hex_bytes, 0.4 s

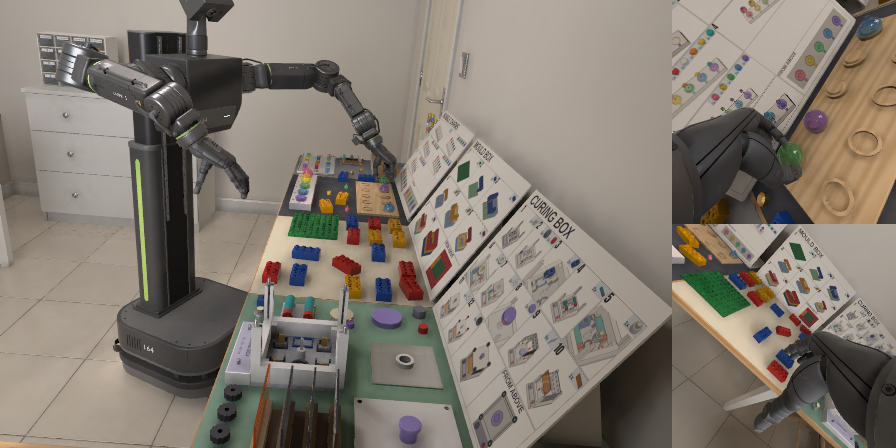R -218 348 1034, 0 100 0, 100 0 6, 81, tips 13 -10 103, 18 89 104, 3 90 105, -11 90 102, -24 88 86. L 200 482 1680, 0 100 -1, -91 0 42, 19, tips 13 -17 104, 13 -60 105, 5 -37 55, -8 -34 49, -18 -34 45. Base. Camera 515, 3 36 93, 100 -8 0

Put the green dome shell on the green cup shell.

800800800800800800000800800800800800800800800800800800800800800800A5FA135C7800800800F218008008008008008008008008007F47F57F77FD7F47F2800800800
